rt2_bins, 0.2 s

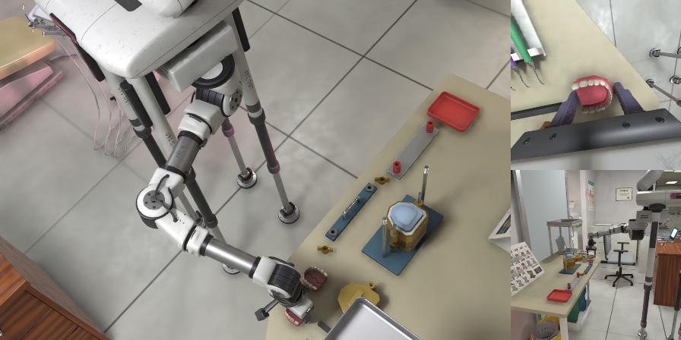R 725 -225 814, 0 0 -100, -99 -12 0, 66. Base. Camera 1197 -423 2298, -50 23 -84, 65 74 -18

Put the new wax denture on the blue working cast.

0 128 128 128 128 128 128 145 128 128 128
